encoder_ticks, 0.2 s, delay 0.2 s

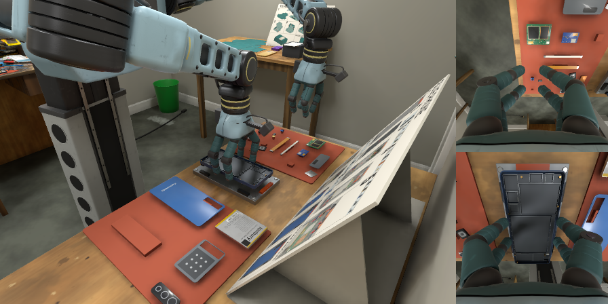R joints 90 16 -111 104 -96 69 10, 377 -2 44, 0 0 -100, -20 -98 0, 71, tips 19 -42 131, 19 44 131, -19 44 131, -19 -43 131. L joints 108 51 -124 101 -80 73 -58, 459 257 99, -9 2 -100, -21 -98 0, 21, tips 19 18 131, 19 -18 131, -19 -18 131, -19 18 131. Torso joints 678. Base. Camera 625 -497 405, -41 76 -51, 88 47 -2
3068,2229,784,3228,961,2839,2164,71,19,-42,131,19,44,131,-19,44,131,-19,-43,131,3275,2631,635,3201,1141,2873,1392,21,19,18,131,19,-18,131,-19,-18,131,-19,18,131,678,0,0,2048

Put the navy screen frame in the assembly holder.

3052,2223,772,3214,946,2825,2163,56,19,-31,130,19,26,130,-19,26,130,-19,-26,130,3275,2631,635,3202,1141,2873,1392,21,19,19,131,19,-19,131,-19,-19,131,-19,19,131,678,0,0,2048
